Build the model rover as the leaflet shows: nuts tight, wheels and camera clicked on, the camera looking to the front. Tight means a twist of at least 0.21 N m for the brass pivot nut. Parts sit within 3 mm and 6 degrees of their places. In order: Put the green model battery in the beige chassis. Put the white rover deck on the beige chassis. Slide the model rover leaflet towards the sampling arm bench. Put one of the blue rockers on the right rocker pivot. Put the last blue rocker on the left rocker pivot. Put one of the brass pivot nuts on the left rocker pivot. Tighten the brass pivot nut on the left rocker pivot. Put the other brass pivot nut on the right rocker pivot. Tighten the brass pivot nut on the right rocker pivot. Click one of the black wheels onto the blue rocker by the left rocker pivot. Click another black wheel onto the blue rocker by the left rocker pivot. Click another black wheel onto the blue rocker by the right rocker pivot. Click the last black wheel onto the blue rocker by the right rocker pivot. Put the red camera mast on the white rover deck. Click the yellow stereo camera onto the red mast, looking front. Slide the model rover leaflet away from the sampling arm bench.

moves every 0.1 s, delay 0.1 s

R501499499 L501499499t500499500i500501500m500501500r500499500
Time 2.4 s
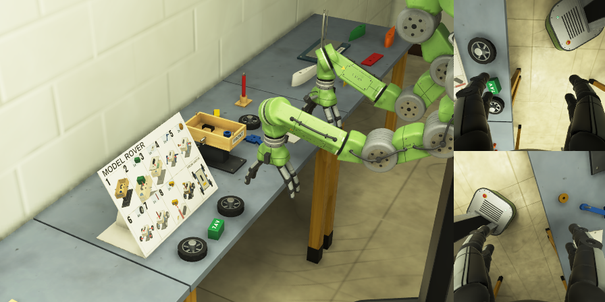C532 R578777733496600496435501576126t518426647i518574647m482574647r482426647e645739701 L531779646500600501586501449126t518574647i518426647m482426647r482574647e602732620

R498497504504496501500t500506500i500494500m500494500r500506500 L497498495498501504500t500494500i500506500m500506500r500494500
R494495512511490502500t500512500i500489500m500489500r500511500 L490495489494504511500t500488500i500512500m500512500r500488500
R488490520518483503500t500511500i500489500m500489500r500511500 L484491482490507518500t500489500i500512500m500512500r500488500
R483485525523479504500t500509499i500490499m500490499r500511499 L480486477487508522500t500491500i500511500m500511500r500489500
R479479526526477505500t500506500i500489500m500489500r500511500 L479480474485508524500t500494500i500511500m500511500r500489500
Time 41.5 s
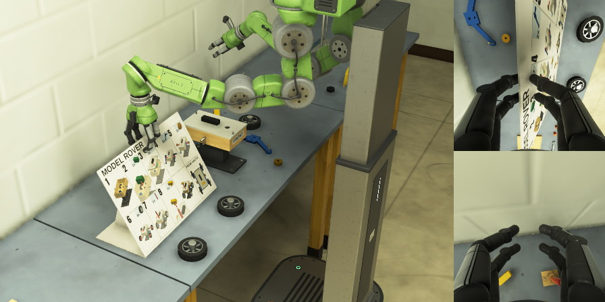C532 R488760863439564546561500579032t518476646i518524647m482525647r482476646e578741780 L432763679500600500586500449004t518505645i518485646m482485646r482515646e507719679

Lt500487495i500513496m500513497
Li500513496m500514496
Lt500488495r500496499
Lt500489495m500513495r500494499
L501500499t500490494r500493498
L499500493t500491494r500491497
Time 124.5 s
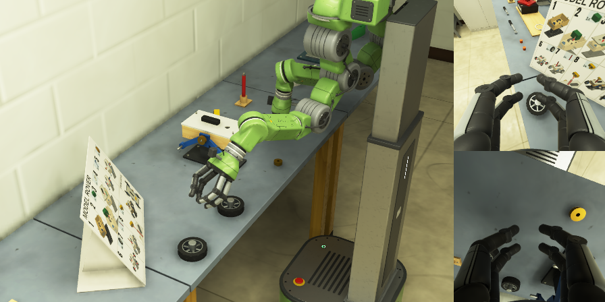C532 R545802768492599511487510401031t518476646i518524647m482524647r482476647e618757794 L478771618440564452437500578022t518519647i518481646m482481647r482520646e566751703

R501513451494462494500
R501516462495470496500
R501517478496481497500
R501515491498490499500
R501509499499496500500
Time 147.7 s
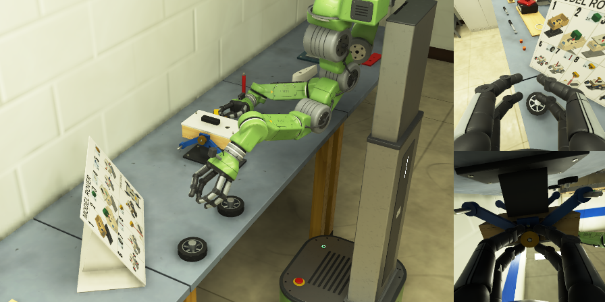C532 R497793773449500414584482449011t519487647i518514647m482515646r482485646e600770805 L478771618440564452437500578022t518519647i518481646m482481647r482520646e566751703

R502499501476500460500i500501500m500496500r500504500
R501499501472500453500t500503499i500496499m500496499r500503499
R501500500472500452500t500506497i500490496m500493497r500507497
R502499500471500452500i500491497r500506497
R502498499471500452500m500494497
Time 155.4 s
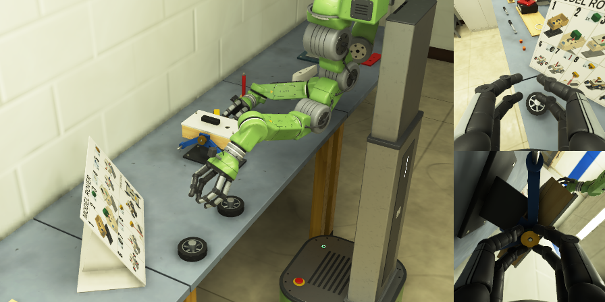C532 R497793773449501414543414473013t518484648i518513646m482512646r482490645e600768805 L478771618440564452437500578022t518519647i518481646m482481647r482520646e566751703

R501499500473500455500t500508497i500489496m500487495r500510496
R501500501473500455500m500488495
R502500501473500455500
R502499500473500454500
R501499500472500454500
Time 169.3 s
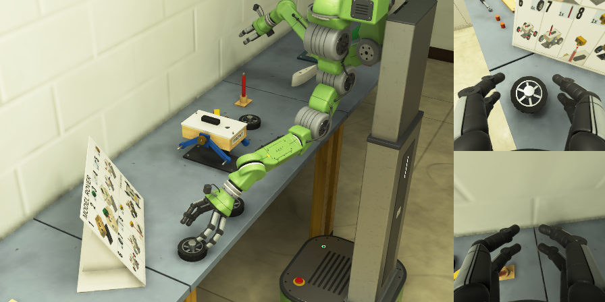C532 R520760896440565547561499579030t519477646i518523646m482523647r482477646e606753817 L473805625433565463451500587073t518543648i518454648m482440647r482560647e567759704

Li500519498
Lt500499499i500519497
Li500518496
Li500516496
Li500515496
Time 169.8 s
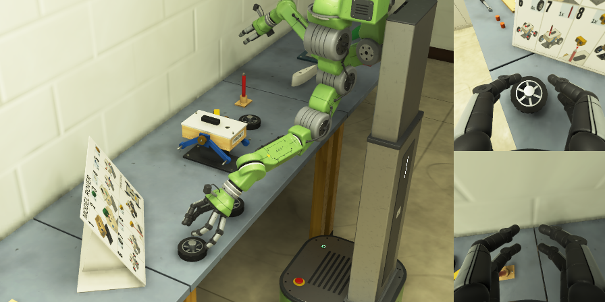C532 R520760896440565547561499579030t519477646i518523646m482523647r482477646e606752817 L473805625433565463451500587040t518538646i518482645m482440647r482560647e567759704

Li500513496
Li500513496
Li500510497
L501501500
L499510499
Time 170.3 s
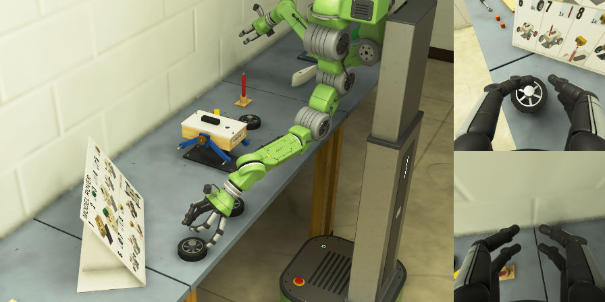C532 R520760896440565547561499579030t519477646i518523646m482523647r482477646e606752817 L473805625433565463451500587021t518538646i518501639m482440647r482560647e567759704

L497520498
L496523497
L497521498500500501500
L498516498
L500510499
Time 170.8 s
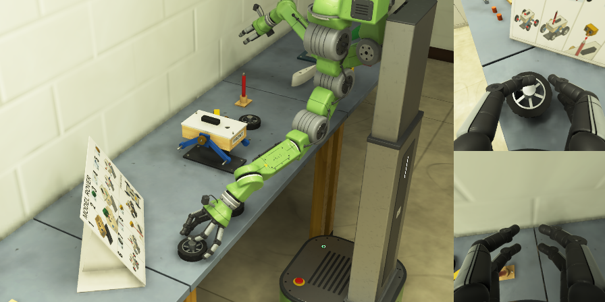C532 R520760896440565547561499579030t519477646i518523646m482523647r482477646e606752817 L471815624433564463451500587019t518538646i518502639m482440647r482560647e566761702

L501504500
L501501500
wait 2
Lm500510500r500491500
Lm500519501r500482501
Lm500518501r500483501
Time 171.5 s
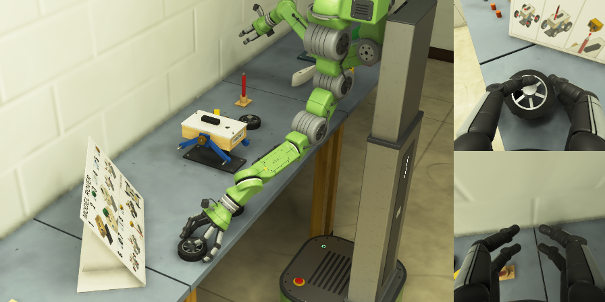C532 R520760896440565547561499579030t519477646i518523646m482523647r482477646e606752817 L471817624433564463451500587019t518538646i518502639m482441647r482559647e565761702

Lm500514500r500486500
Lm500518499r500484499
Lm500519499r500482499
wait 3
L501489501501500500500
L500479506503501500500
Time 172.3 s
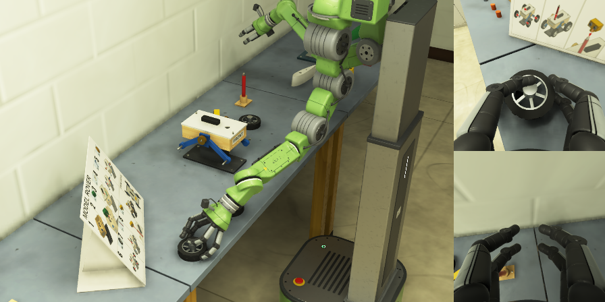C532 R520760896440565547561499579030t519477646i518523646m482523647r482477646e606752817 L471817624433564463451500587019t518538646i518502639m482452647r482548647e565761702

L495472520510502499500
L491473536517504498500
L487476548522505497500
L485483555524506496500
L484486558525506495500
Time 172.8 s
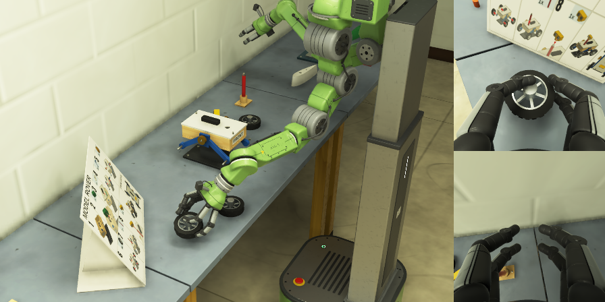C532 R520760896440565547561499579030t519477646i518523646m482523647r482477646e606752817 L467805640434573484456479587019t518538646i518502639m482452647r482548647e565757703

L484488559526506494500
L484490559526506493500
L484493559525505492500
L484496559525505491500
L484498559525506490500
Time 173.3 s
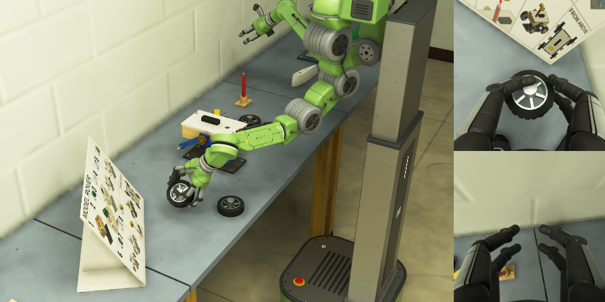C532 R520760896440565547561499579030t519477646i518523646m482523647r482477646e606752817 L457801675445579527458446573019t518538646i518503639m482452647r482548647e557749700

L483501559524506489500
L483505559523505488500
L484508560523505488500
L484509560523506487500
L484510559522506486500
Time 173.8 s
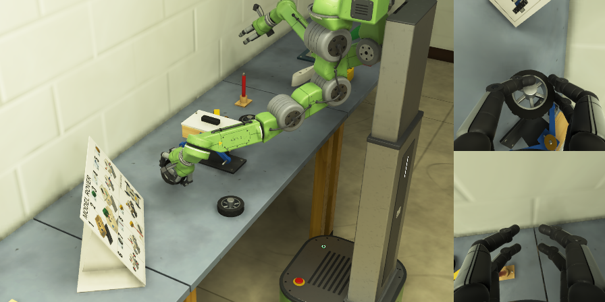C532 R520760896440565547561499579030t519477646i518523646m482523647r482477646e606752817 L450804704463572559451431554019t518538646i518503639m482452647r482548647e544745698

Re500499500 L485510557521506486500e455494498
L490509551517505488500
L495505541513504490500
L501502528509503493500
L505500519506502496500
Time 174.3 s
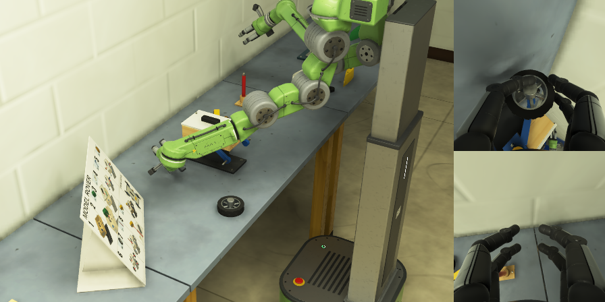C532 R519760896440565547561499579030t519477646i518523646m482523647r482477646e606752817 L444808730484557581440429538019t518538646i518503639m482452647r482548647e524742698

L505499509
hold
hold
hold
L502499501
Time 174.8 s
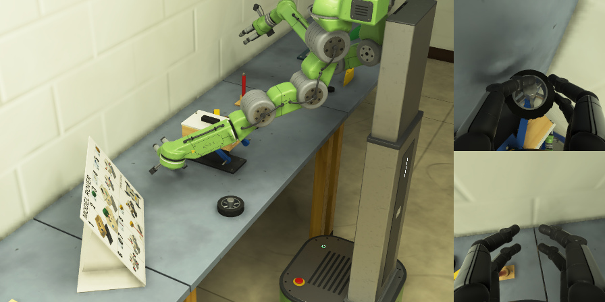C532 R520760896440565547561499579030t519477646i518523646m482523647r482477646e606752817 L446808733486554583439429536019t518538646i518503639m482452647r482548647e522741699

L503499502
L504499504
L504498505
L505498505e504504503
L505499505e505505503
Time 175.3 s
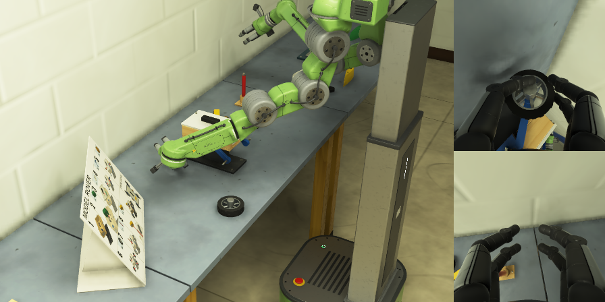C532 R520760896440565547561499579030t519477646i518523646m482523647r482477646e606752817 L447808735486554583439429536019t518538646i518503639m482452647r482548647e524742700

L505499505e504505503
L504499505e504504503
L504499505e504504503
L505499505e504504503
L505499505e503503503
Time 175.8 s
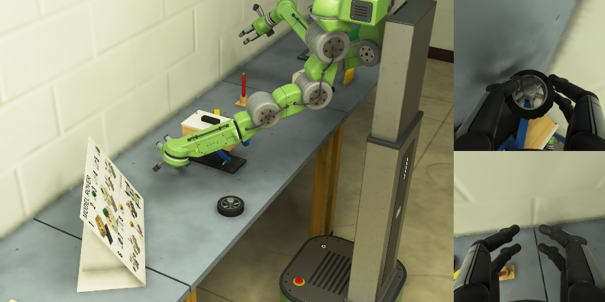C532 R520760896440565547561499579030t519477646i518523646m482523647r482477646e606753817 L448808737486555583439430536019t518538646i518503639m482452647r482548647e527744701

L505499505e503503503
L504499505e503503503
L504499506
L504499506
L504499505
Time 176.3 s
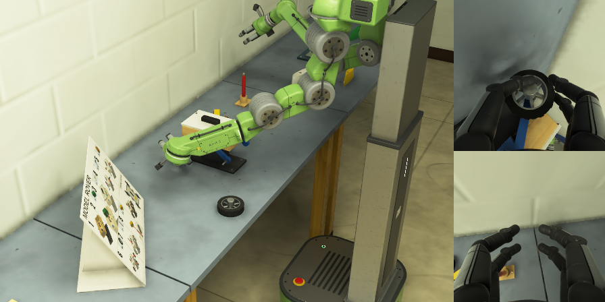C532 R520760896440565547561499579030t519477646i518523646m482523647r482477646e606752817 L450808740486554583439430536019t518538646i518503639m482452647r482548647e529746703

L504498505
L504499505
L504499505
L504499505
L505499505
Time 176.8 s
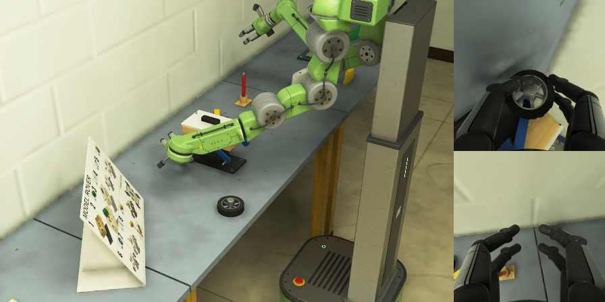C532 R520760896440565547561499579030t519477646i518523646m482523647r482477646e606752817 L452808743486554583439429536019t518538646i518503639m482452647r482548647e531747704

L504499504
hold
hold
hold
L505499506
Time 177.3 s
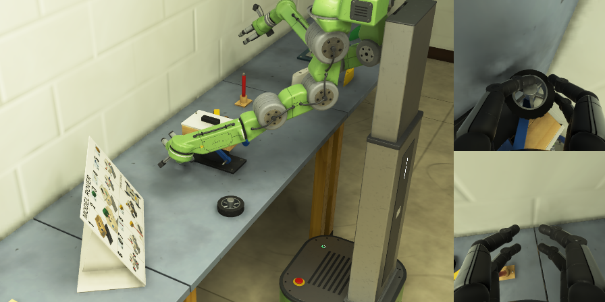C532 R519760896440565547561499579030t519477646i518523646m482523647r482477646e606752817 L452808743486554583439429536019t518538646i518503639m482452647r482548647e533747705

L507499509
L508499511
L509499513
L509500513i500500501
L510499513
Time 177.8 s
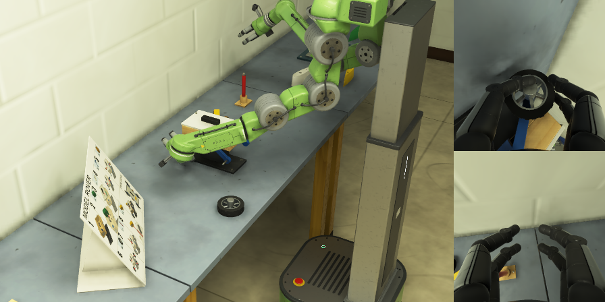C532 R519760895440565547561499579030t519477646i518523646m482523647r482477646e606752817 L452808744485555582439429536019t518538646i518503638m482452647r482548647e534747705

Li500499502
L509499512i500499503
L507499508
L504499503
L501500500
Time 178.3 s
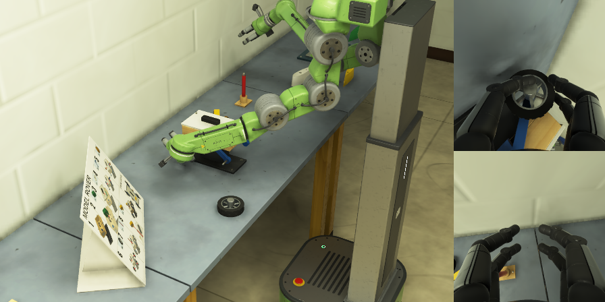C532 R519760896440565547561499579030t519477646i518523646m482523647r482477646e606752817 L452808744485555582439429536019t518538646i518503639m482452647r482548647e535747705

L500500498i500499499
L500500499
Li500498498
Li500499500
hold
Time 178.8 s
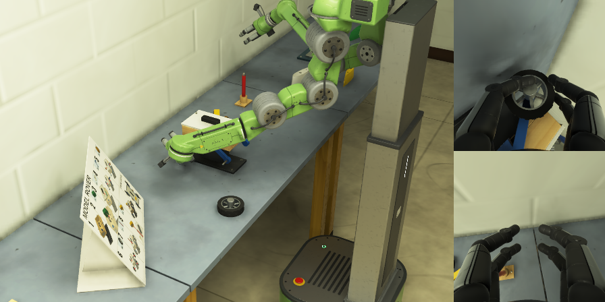C532 R520760897440565547562500579030t519477646i518523646m482523647r482477646e606752818 L452808744486554583439429536020t518538646i518502638m482452647r482548647e532747705

Li500501501m500490500r500510500
L500499499m500486499r500514499
Lm500483497r500517497
Lm500487498r500512498
Lm500497500r500503500
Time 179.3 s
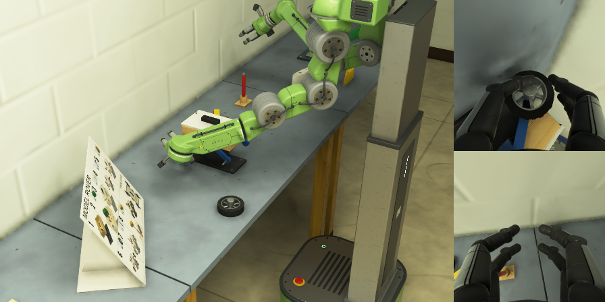C532 R520760896440565547561499579030t519477646i518523646m482523647r482477646e606752817 L452808743486554583439429536019t518538646i518502639m482438646r482562646e532746704

L502499500m500502501r500498501
Lm500504501r500496501
hold
hold
Lm500501500r500499500
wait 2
L497498491
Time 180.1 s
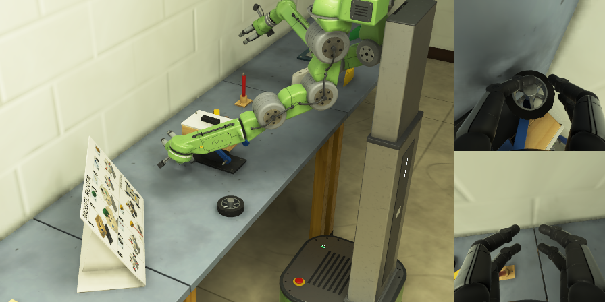C532 R520760896440565547561499579030t519477646i518523646m482523647r482477646e606752817 L452808743486554583439429536019t518538646i518503639m482439647r482561647e532747704

L494496480499500501500
L496493466496499506500
L504491458491498511500
L517490459487497516500
L529489464483497519500e557513509
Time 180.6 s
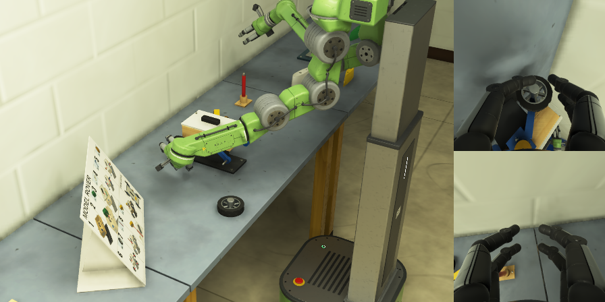C532 R519760896440565547561499579030t519477646i518523646m482523647r482477646e606752817 L451806728478559578446427541019t518538646i518503639m482439647r482561647e534746701

L539489467480498521500e566515515
L542489467478498521500
L543491466476499520500
L542492466475499519500
L542494465474499518500
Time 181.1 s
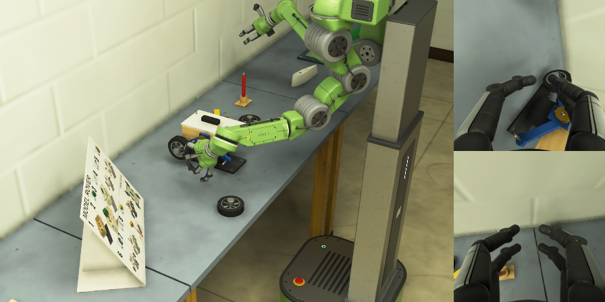C532 R520760897440565547561500579030t519477646i518523646m482523647r482477646e606752817 L470801709452571551471432567019t518538646i518503639m482439647r482561647e567751709

Re500499500 L543495465473500517500e554504532
L544497464471500515500
L543498465471499513500
L542500466471499511500
L539503467471498509500
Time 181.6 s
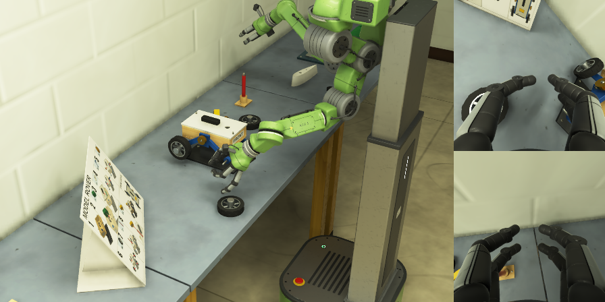C532 R520760897440565547561500579030t519477646i518523646m482523647r482477646e606752817 L491799690431571515485466593019t518538646i518503639m482439647r482561647e593752726

L532507472475498507500
L524511478480498505500
L513514486487499503500
L504515493493499501500
L500510498497499500500
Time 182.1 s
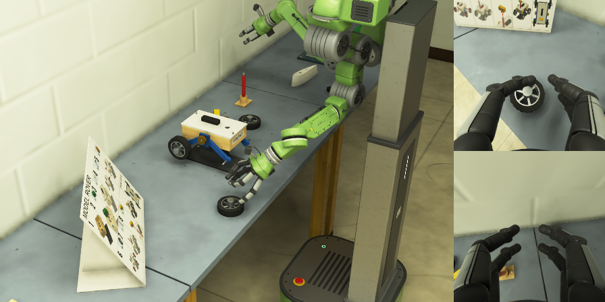C532 R520760897440565547561500579030t519477646i518523646m482523647r482477646e606752817 L503803678424565489485498599019t518538646i518503639m482439647r482561647e601751741

Le504520502
L501499499
hold
L500501499
L498510498
L496520498500501501500
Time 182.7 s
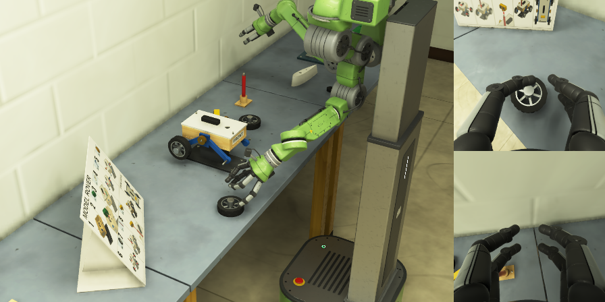C532 R520760897440565547561500579030t519477646i518523646m482523647r482477646e606752817 L503805678425565488484500599019t518538646i518503639m482439647r482561647e602751741

L496524498
L497521498
L498516499
L498512499
hold
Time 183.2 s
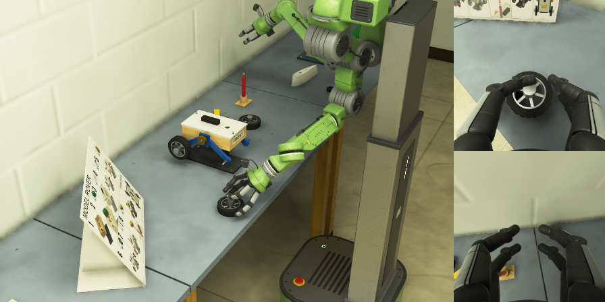C532 R520760897440565547561500579030t519477646i518523646m482523647r482477646e606752817 L501815678424564488485500599019t518538646i518503639m482439647r482561647e600755738

hold
L501500499
hold
Lm500508500r500492500
Lm500519502r500481502
Lm500518501r500482501
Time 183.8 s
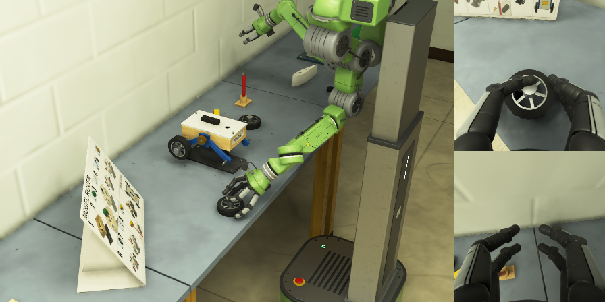C532 R520760897440565547561500579030t519477646i518523646m482523647r482477646e606752817 L500817677424564488485500599019t518538646i518503639m482446647r482554647e600756738

Lm500515500r500485500
Lm500514499r500486499
Lm500517499r500483499
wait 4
L501489500502500500500
Re500499500 L502478500505500499500e499500503
L505471502513501497500e490503503
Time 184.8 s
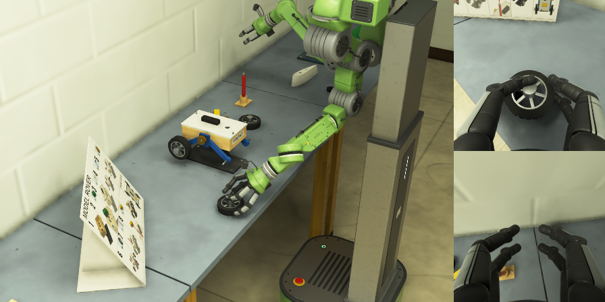C532 R520760897440565547561500579030t519477646i518523646m482523647r482477646e606752817 L500814678424564489485498599019t518538646i518503639m482452647r482548647e600755738

L509470505521501495500e481506499
L511472509526502493500
L511476513528502490500
L504481520529502488500
L496487527530502486500
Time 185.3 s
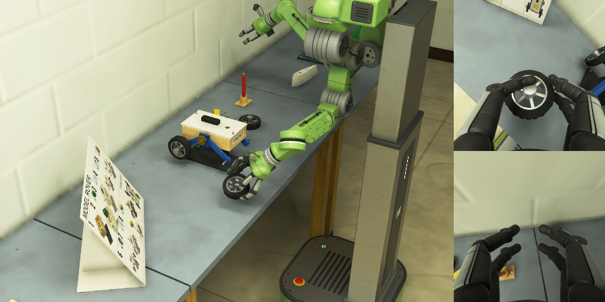C532 R520760897440565547561500579030t519477646i518523646m482523647r482477646e606752817 L505801683433572518483462591019t518538646i518503639m482452647r482548647e592756736

L488493530530502484500
L482498529529502483500
L477502527528502481500
L475507524527502480500
L473513517526502478500
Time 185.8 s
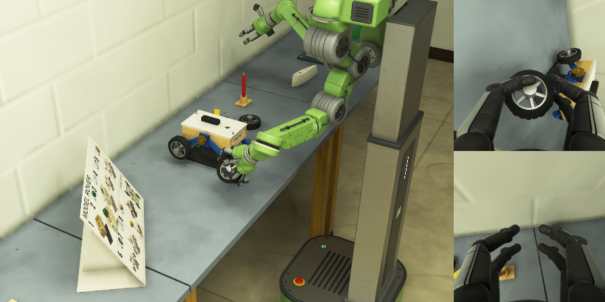C532 R520760897440565547561500579030t519477646i518523646m482523647r482477646e606752817 L497800699455570556468429563019t518538646i518503639m482452647r482548647e582753720

L472518511524502478500
L476517508520503479500
L482515507515503482500
L492509509510502487500
L501504511507501491500
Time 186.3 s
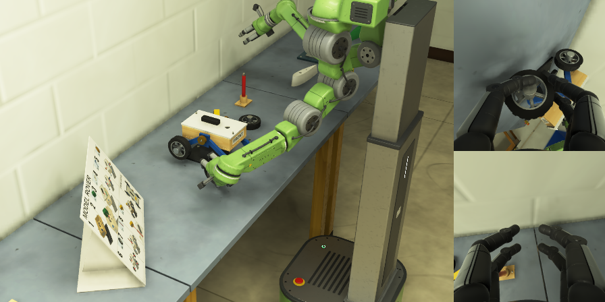C532 R519760896440565547561499579030t519477646i518523646m482523647r482477646e606752817 L485808706483556581442428538019t518538646i518503639m482452647r482548647e556751699

L505501509
hold
L502499500500500500500
hold
hold
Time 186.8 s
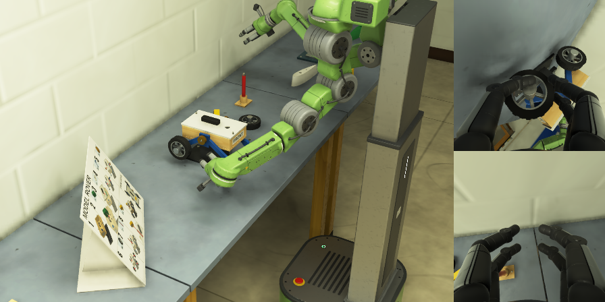C532 R520760897440565547561500579030t519477646i518523646m482523647r482477646e606752817 L487808709486554583440429536019t518538646i518503639m482452647r482548647e556751699

L501499500
L502499502
L503499505
L504499506
L504498505
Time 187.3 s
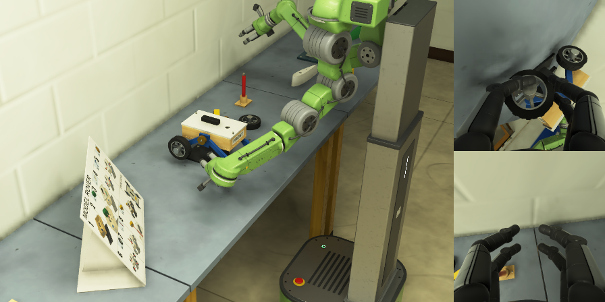C532 R520760896440565547561499579030t519477646i518523646m482523647r482477646e606752817 L487809710486554583440429536019t518538646i518503639m482452647r482548647e556751699

L504499505
L503499505
L504499505
L504499505
L504499505
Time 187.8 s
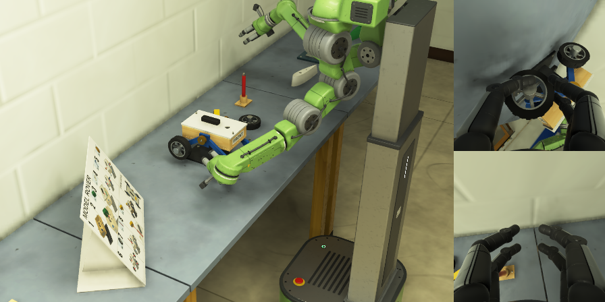C532 R520760896440565547561499579030t519477646i518523646m482523647r482477646e606752817 L489808712486554583440429536019t518538646i518503639m482452647r482548647e558751701

L504499505
L504499505
L504499505
L504500505
L504500505
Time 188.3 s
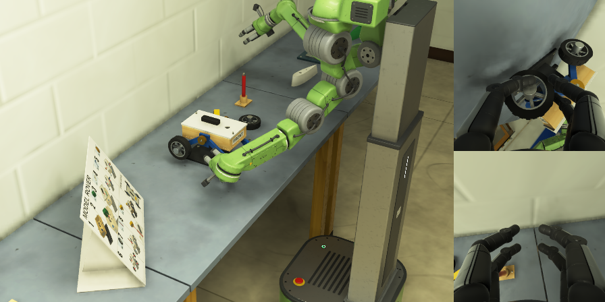C532 R520760896440565547561499579030t519477646i518523646m482523647r482477646e606752817 L490808715486554583440429536019t518538646i518503639m482452647r482548647e560751703

L504499505
L504499506
L504499505
L504499505
L504500505
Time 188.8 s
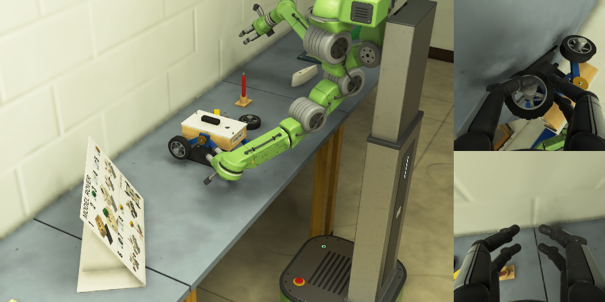C532 R520760896440565547561499579030t519477646i518523646m482523647r482477646e606752817 L492808718486554583440429536019t518538646i518503639m482452647r482548647e563751705

L504499505
L503499504
hold
hold
hold
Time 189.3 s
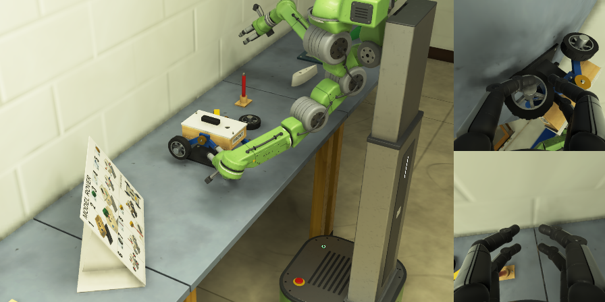C532 R520760896440565547561499579030t519477646i518523646m482523647r482477646e606752817 L493808719486554583440429536019t518538646i518503639m482452647r482548647e564751706

L504500505
L506499509
L507500511
L509500513
hold
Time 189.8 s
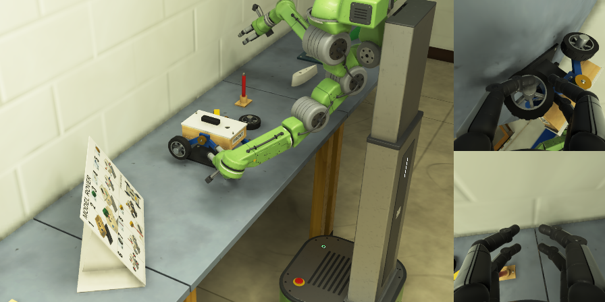C532 R519760895440565547561499579030t519477646i518523646m482523647r482477646e606752817 L493808720485554583440429536020t518538646i518502639m482451647r482547647e566751706

L509500513
Li500501501
L509500512i500502501
L506500507
L503500503
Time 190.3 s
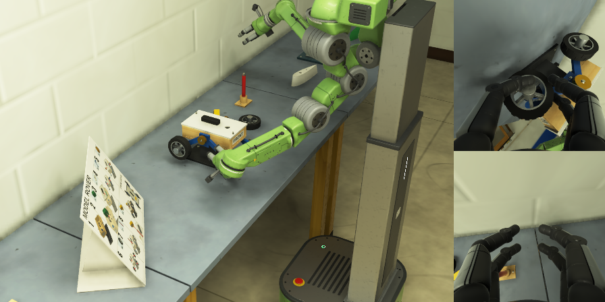C532 R519760896440565547561499579030t519477646i518523646m482523647r482477646e606752817 L493808719485555583440429536020t518538646i518502639m482451647r482547647e566751707

L501500500
L499500497i500500499
hold
L499500498
hold
